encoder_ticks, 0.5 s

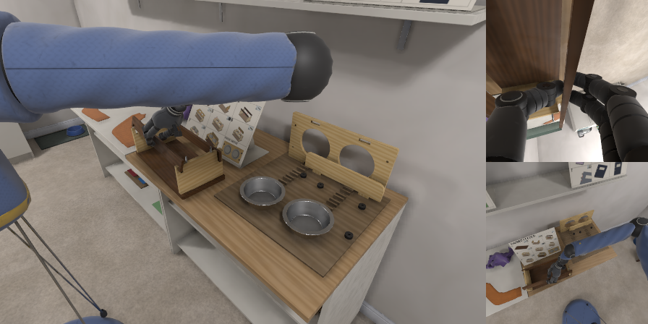R joints 87 42 -104 116 -42 8 0, 627 21 162, -10 62 -78, -94 20 28, 4, tips 0 -14 176, 15 13 178, -15 11 177. Torso joints 786. Base. Camera 55 -794 685, 68 48 -56, 57 -82 0
3033,2525,861,3372,1574,2136,2053,4,0,-14,176,15,13,178,-15,11,177,786,0,0,2048

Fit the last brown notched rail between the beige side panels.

3027,2520,858,3364,1574,2133,2047,0,0,8,164,15,-5,170,-15,-9,168,785,0,0,2048
